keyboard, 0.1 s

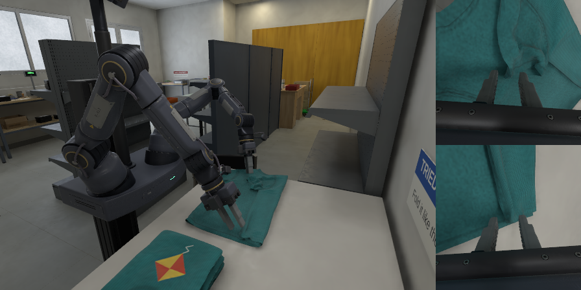R 40 458 583, 47 85 -24, 75 -53 -39, 31. L 126 452 929, 6 91 -42, 14 -42 -90, 31. Base. Camera 1302, -1 33 94, 100 3 0

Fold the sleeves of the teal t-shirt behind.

R> a6 r4 w3 j1 L> a5 r4 w3 i1 q3 j1
